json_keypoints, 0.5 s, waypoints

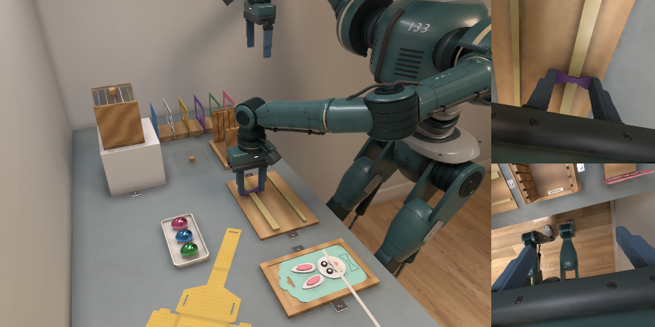R 389 -245 304, 0 0 -100, 0 -100 0, 110. L 522 29 29, 1 0 -100, 100 0 1, 45. Base. Camera 803 723 575, -30 -79 -53, -93 36 -1
{"right": {"points": [388.7, -244.9, 424.4, 388.6, -179.9, 304.4, 388.6, -309.9, 304.4]}, "left": {"points": [521.2, 28.9, 149.0, 554.5, 28.6, 29.2, 489.3, 28.4, 28.9]}, "base": [0.0, 0.0, 0.000]}

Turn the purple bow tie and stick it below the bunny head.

{"left": {"points": [503.1, 83.0, 177.7, 533.2, 72.8, 58.0, 474.8, 91.9, 57.5]}}
